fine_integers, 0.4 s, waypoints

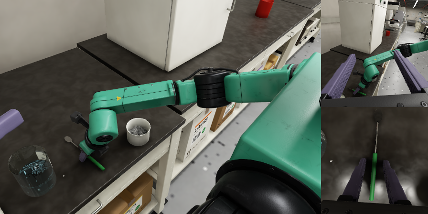R 535 81 18, 44 3 -90, 7 -100 0, 35. L 369 277 447, 36 -93 -7, -91 -37 20, 80. Camera 97 289 651, 46 -58 -67, -74 -67 8
53518,8102,1806,-30453,-999,-7020,3479,36870,27654,44666,15947,-8676,12907,8000

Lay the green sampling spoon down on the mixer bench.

51488,8021,7001,-30425,-955,-7052,5333,36849,27635,44666,15950,-8689,12915,8000
